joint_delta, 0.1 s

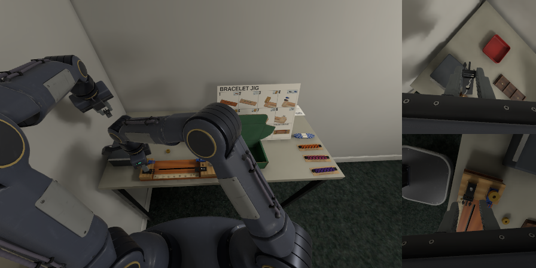R joints -52 61 3 70 -15 66 132, 376 216 112, 0 0 -100, 94 34 0, 34. L joints -33 18 -49 84 -8 56 -154, 532 351 285, 37 12 -92, 59 -80 14, 23. Torso joints 529. Base. Head -3 50. Camera 49 -2 689, 64 -4 -77, -5 -100 0

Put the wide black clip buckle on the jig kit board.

R550477568539435500275500 L500500500500500500500477
